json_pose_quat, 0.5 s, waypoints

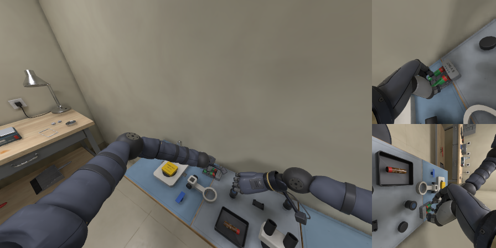R 496 -123 150, 55 15 -82, -39 92 -9, 23, tips 15 20 124, 15 73 125, 7 43 74, -10 40 66, -21 39 60. L 621 17 40, 2 1 -100, -96 28 -2, 8, tips 20 -31 124, 15 -64 126, 7 -44 65, -10 -42 58, -22 -41 53. Camera 135 24 677, 80 23 -55, 27 -96 0
{"right": {"position": [0.496, -0.123, 0.150], "rotation": [0.299, -0.203, 0.932, 0.017], "gripper": 0.023, "thumb": [0.015, 0.020, 0.124], "index": [0.015, 0.073, 0.125], "middle": [0.007, 0.043, 0.074], "ring": [-0.010, 0.040, 0.066], "little": [-0.021, 0.039, 0.060]}, "left": {"position": [0.621, 0.017, 0.040], "rotation": [0.012, -0.599, 0.801, -0.004], "gripper": 0.008, "thumb": [0.020, -0.031, 0.124], "index": [0.015, -0.064, 0.126], "middle": [0.007, -0.044, 0.065], "ring": [-0.010, -0.042, 0.058], "little": [-0.022, -0.041, 0.053]}}

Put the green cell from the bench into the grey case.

{"right": {"thumb": [0.015, 0.020, 0.125], "little": [-0.021, 0.040, 0.059]}, "left": {"position": [0.621, 0.016, 0.042], "rotation": [0.015, -0.613, 0.790, -0.020], "gripper": 0.009, "thumb": [0.016, -0.030, 0.124], "middle": [0.006, -0.044, 0.070], "ring": [-0.010, -0.040, 0.065], "little": [-0.021, -0.039, 0.059]}}
